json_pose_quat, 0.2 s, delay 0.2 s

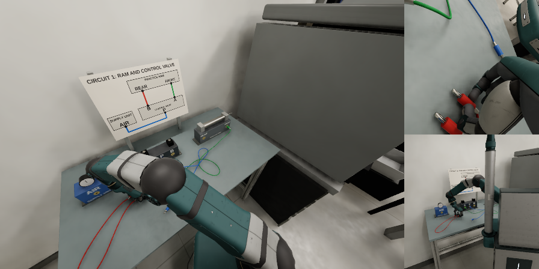R 266 482 4, -4 17 -98, -24 -96 -15, 2, tips 18 33 107, 18 57 108, 7 44 67. Base. Camera 22 175 658, 72 1 -69, 2 -100 0
{"arm": {"position": [0.266, 0.482, 0.004], "rotation": [0.081, -0.989, 0.119, 0.032], "gripper": 0.002, "thumb": [0.018, 0.033, 0.107], "index": [0.018, 0.057, 0.108], "middle": [0.007, 0.044, 0.067]}, "base": [0.000, 0.000, 0.000]}

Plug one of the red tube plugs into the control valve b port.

{"arm": {"position": [0.266, 0.482, 0.035], "gripper": 0.000, "thumb": [0.018, 0.041, 0.103], "index": [0.019, 0.049, 0.104], "middle": [0.007, 0.044, 0.064]}, "base": [0.000, 0.000, -0.001]}
